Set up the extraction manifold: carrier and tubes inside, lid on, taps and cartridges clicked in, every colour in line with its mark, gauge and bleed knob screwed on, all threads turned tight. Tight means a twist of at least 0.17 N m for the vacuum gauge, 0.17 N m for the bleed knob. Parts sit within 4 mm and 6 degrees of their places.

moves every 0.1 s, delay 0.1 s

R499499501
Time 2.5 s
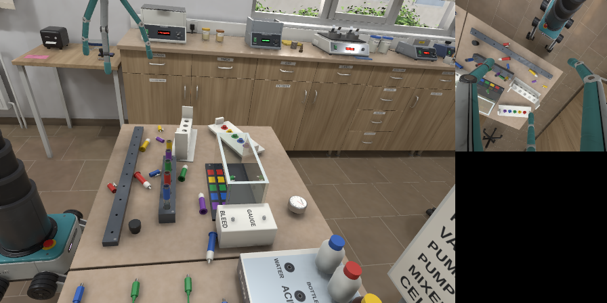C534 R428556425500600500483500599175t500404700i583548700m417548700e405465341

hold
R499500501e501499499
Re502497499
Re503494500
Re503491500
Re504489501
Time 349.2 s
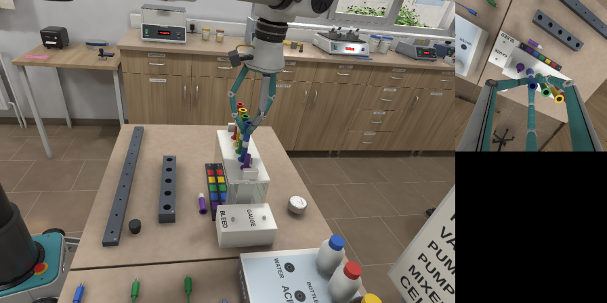C534 R518577384495600504485496599009t500491698i511507699m491507699e449499329

hold
hold
hold
R498503500t500512496i482489493m518489493
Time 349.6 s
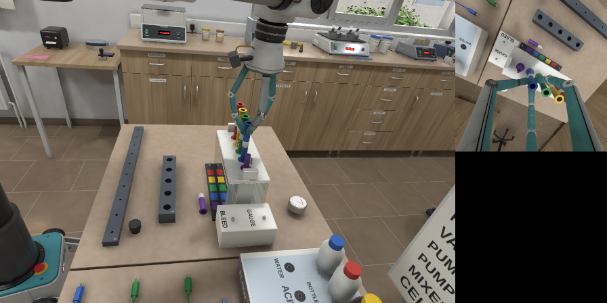C534 R518577384495600504485496599009t500491698i511507699m491507699e449499329

R497500501t500503499i496497499m504497499
R497499501t500499500i501500500m499500500
Rt500499500i501501500m499501500
Rt500499500i501501500m499501500
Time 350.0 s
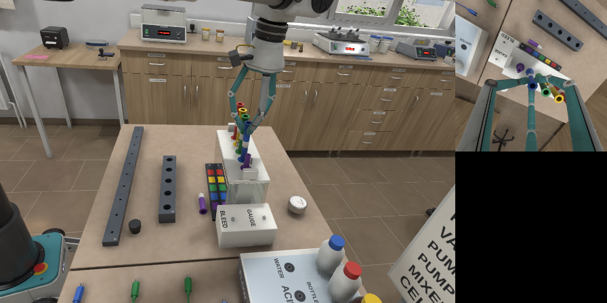C534 R518577384495600503485496599013t500489698i513508699m489507699e449499328

Rt500498500i501501500m498501500
Rt500492500i506503500m493503500
Rt500488501i508504500m491505500
Rm493504500
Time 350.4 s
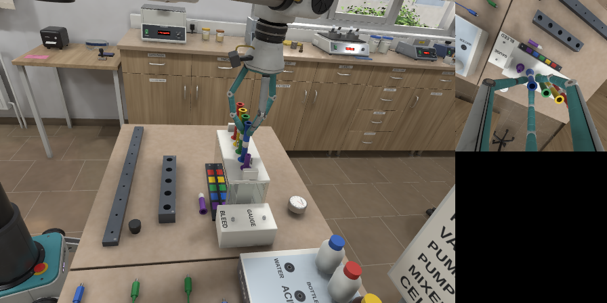C534 R517577384495600503485496599027t500481699i518511699m483511700e449499328

Rm496502500
hold
R498497500
R498488500
R497476500t500502500i498499500m502498500
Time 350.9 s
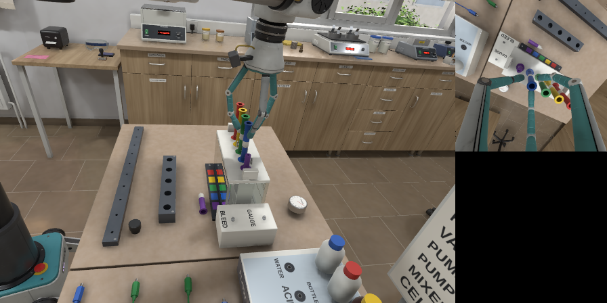C534 R517577384495600503485496599036t500476699i521512699m479513700e449498328

R494459497502498499500t500505500i496498500m504497500
R488447491506496499500m504497500
R474451477514490498500t500504500i496498500m504498500
R460461465522485497500t500508497i489493496m511494496
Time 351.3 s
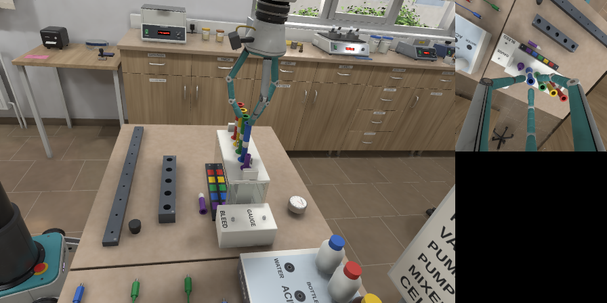C534 R516564382496600507482493598027t500481699i517510699m483510700e447493318

R453491458528481496500t500501500i498499500m502499500
R453523458530480494500m499501501
R463552467528482494500
R473570477523485493500
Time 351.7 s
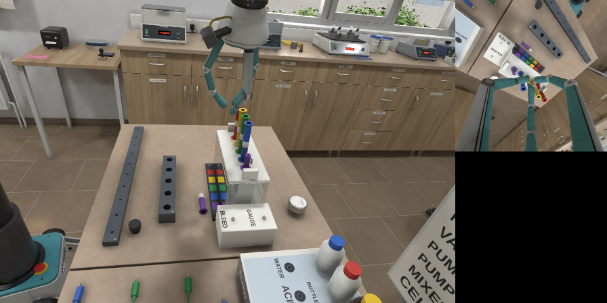C534 R502563371497594535461467586021t500483699i514508699m486508699e433501286

R482579486519488494500
R486583490517490494500
R489584491516491493500
R490585490515492493500
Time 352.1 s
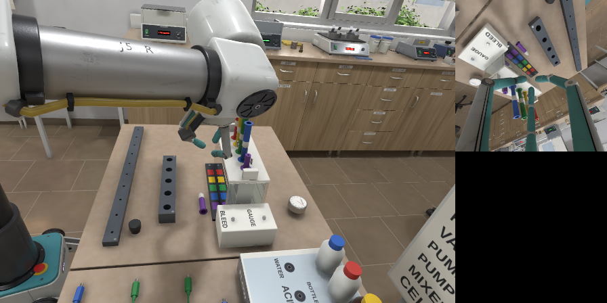C534 R496588368497584555447452570022t500483699i515509699m485509700e424514278

R491578490513494493500e487539501
R492567492511495494500
R494549494507497495500
R495531498
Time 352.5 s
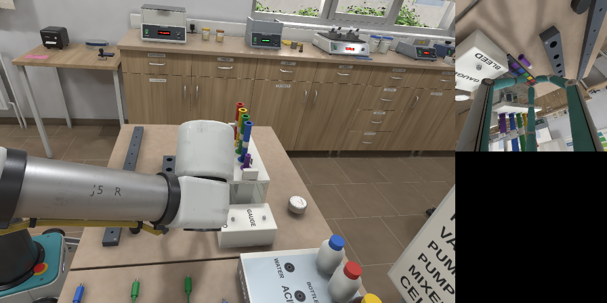C534 R493613365498575566438447558022t500483699i515509699m485509700e420526279

R497516499502500498500
R497507501501500499500
hold
hold
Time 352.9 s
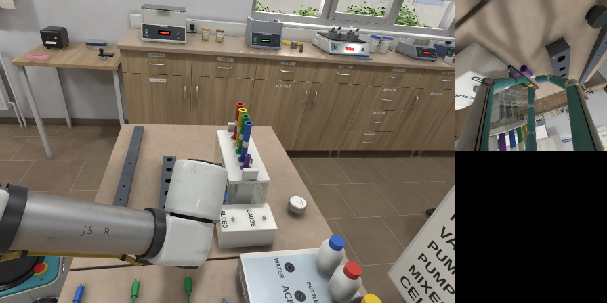C534 R492619365499573568437446556022t500483699i515509699m485509700e419529279

hold
R499506500
R499514500
R499520500
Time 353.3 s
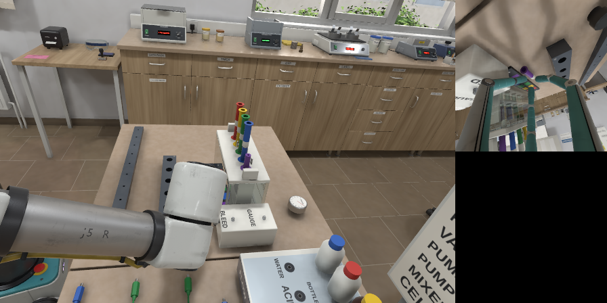C534 R493621365499573568437446556022t500483699i515509699m485509700e420530280

R499520501
R499515501
R499510501
R498504503
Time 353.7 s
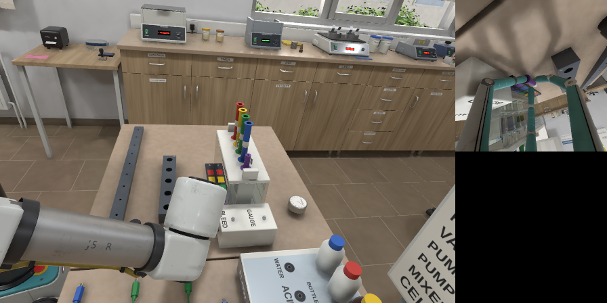C534 R493627365499573569437446556022t500483699i515509699m485509700e420533283

R497501506
R496499509
R496498512
R495498514
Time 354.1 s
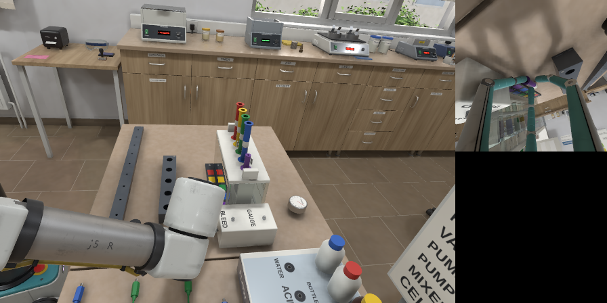C534 R492628367499573568437447556022t500483699i515509699m485509700e420534283

R495498515
R495498515
R495498514
R495499513
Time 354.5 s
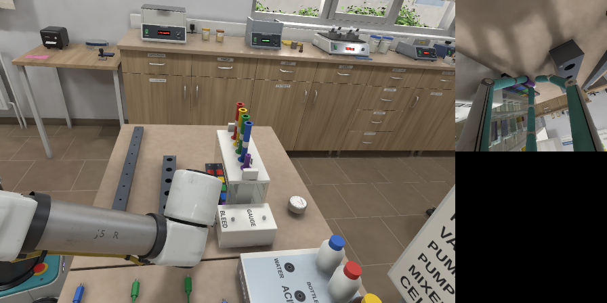C534 R491628372499573568437447556022t500483699i515509699m485509700e421534284

R495499512
R496499509
R497499506
R498498502
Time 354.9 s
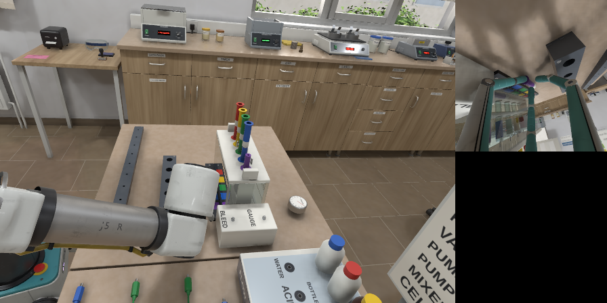C534 R490628375499573568437447556022t500483699i515509699m485509700e421534285

R499495498
R499485497
R500475497500500499500
R499474498
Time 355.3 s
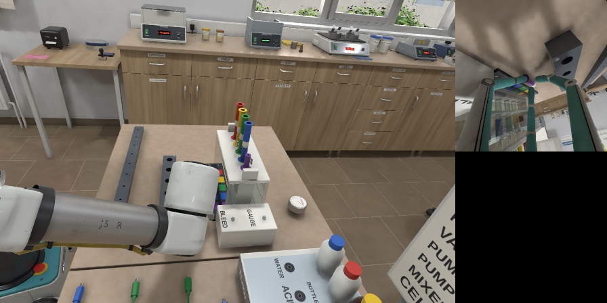C534 R490624375499573568437447556022t500483699i515509699m485509700e421532283

R499479499
R499487500
hold
hold
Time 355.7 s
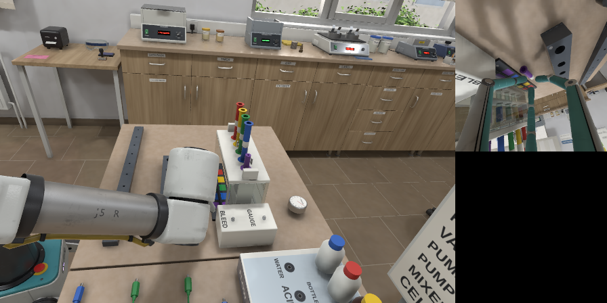C534 R491619374499573568436447556022t500483699i515509699m485509700e421530281

hold
hold
R498497500499506505500t500496500i504502500m496502500
R498497500499512510500
R498496500498521518500
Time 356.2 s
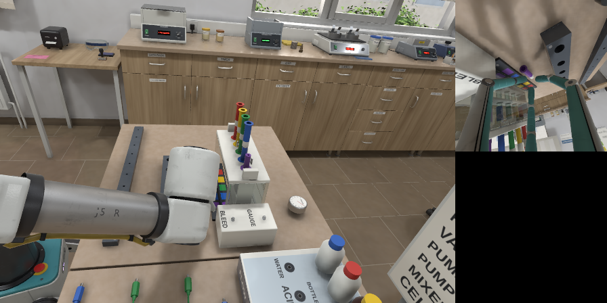C534 R490619374499573568440445558026t500480699i517510699m483510700e421529281

R498496500498528523500
R498496500498533527500
R497496499498535528500
R498495499499536528500
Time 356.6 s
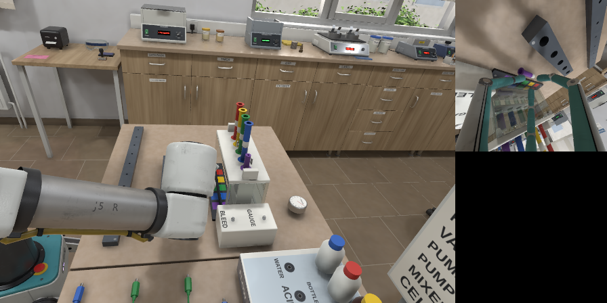C534 R490618374502575567477435573030t500479699i519511699m481511700e421526280

R498495500499536528500
R498496500499536528500
R498496499500536528500
R497496499500534526500
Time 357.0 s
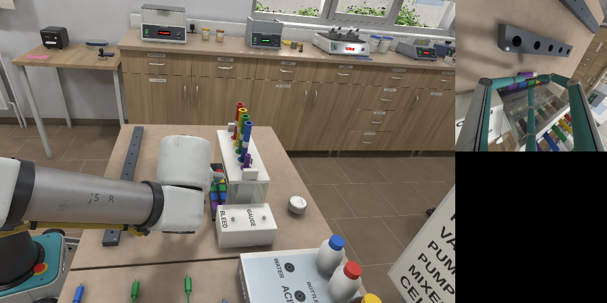C534 R490618373504576565529437572030t500479699i519511699m481511700e421523278

R497496499500530523500
R498496501500524518500
R498497501500518513500
R499498500500511508500
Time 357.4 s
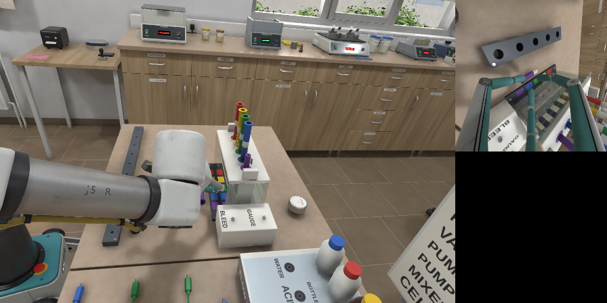C534 R490617373506577563565449556030t500479699i519511699m481511700e422520278

hold
hold
hold
hold
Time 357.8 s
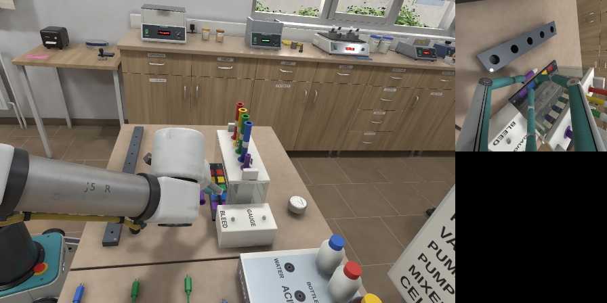C534 R490617373507577563572452551030t500479699i519511699m481511700e422520278

R498502504500501500500
R499507508499501501500
R499513513498502502500
R500517517498502503500
R500520518498503503500
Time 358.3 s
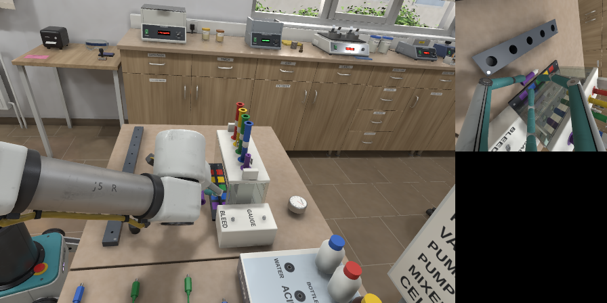C534 R490621376506578562573454550030t500479699i519511699m481511700e424522281

R500520517498502502500
R500517511498502501500
R499513507
R499509502
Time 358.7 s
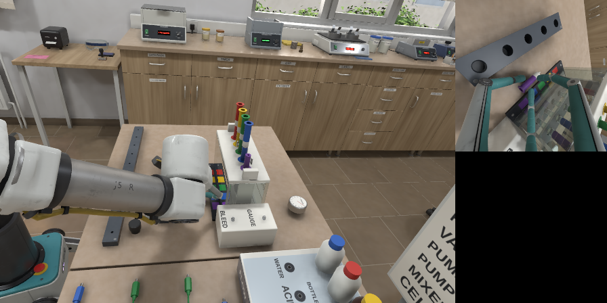C534 R491627380506580560576457549030t500479699i519511699m481511700e426526286

R498506501t500501500i499499500m501499500
R499503501t500504499i495497498m506496498
R499502501t500505499i493496498m508495498
Rt500505499i492495498m508495498
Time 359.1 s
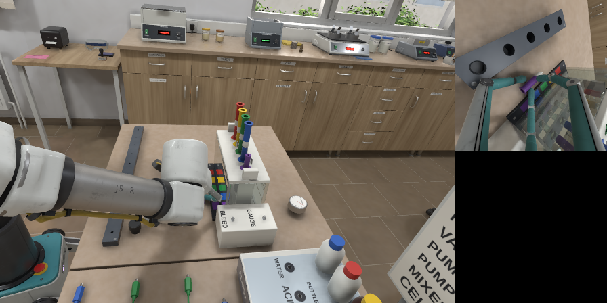C534 R491629380506580560576457549020t500483698i514508698m486508698e426527287

Rt500504499i494496499m506497498
R499500500t500504499i495497499m506496498
hold
Rm505496499
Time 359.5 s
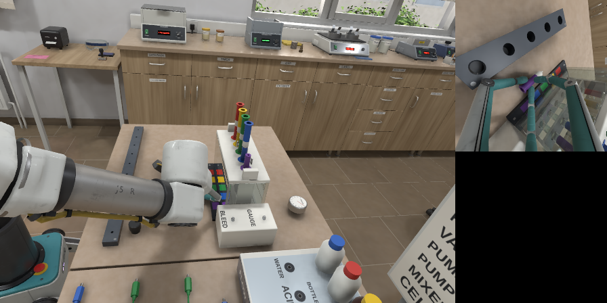C534 R491629380506580560576457549016t500485698i512507698m489507698e426527287

R498497500m504496499
R498493501
R498483501
R499475501t500502500i500499500m502498499
